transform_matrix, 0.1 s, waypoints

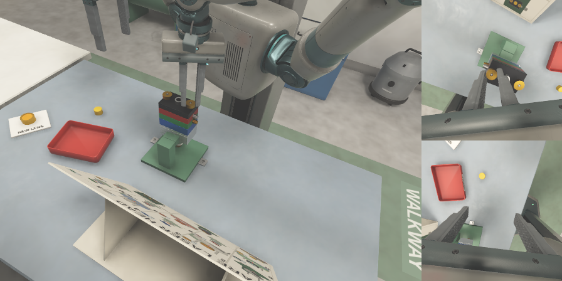R 425 -163 1118, 0 0 -100, -94 -35 0, 100. L 410 129 1070, 0 -1 -100, 75 -66 0, 23. Camera 791 497 1495, -54 -41 -73, -68 73 9
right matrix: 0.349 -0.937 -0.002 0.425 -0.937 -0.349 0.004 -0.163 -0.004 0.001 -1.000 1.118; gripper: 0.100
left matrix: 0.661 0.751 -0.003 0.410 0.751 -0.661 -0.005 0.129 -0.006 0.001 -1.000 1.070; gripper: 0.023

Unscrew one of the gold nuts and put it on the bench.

right matrix: 0.359 -0.933 -0.003 0.425 -0.933 -0.359 0.003 -0.164 -0.004 0.002 -1.000 1.119
left matrix: 0.381 0.925 -0.004 0.410 0.925 -0.381 0.002 0.129 0.000 -0.005 -1.000 1.069; gripper: 0.000
